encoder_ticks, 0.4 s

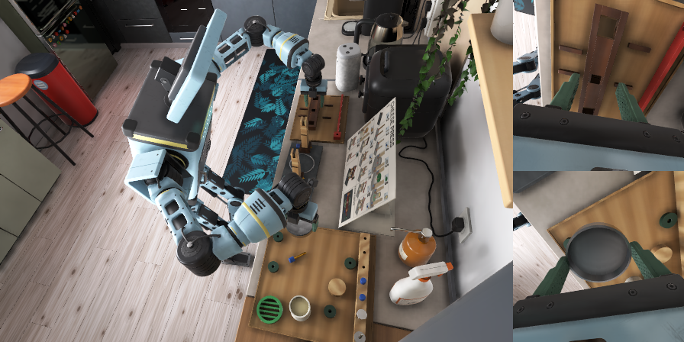R joints 125 57 -97 100 -82 94 -27, 493 -327 1062, 1 -1 -100, 94 -33 1, 93. L joints 125 49 -113 93 100 -77 -56, 526 307 976, 0 -1 -100, 99 -12 0, 57. Torso joints 458. Base. Camera 570 -783 2028, -21 55 -81, 98 12 -17
3466,2692,948,3186,1118,3118,1736,93,3471,2604,757,3106,3184,1169,1411,57,458,0,0,2048

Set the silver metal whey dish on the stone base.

3520,2571,962,3213,1188,3132,2020,88,3472,2605,757,3106,3184,1168,1411,57,457,0,0,2048
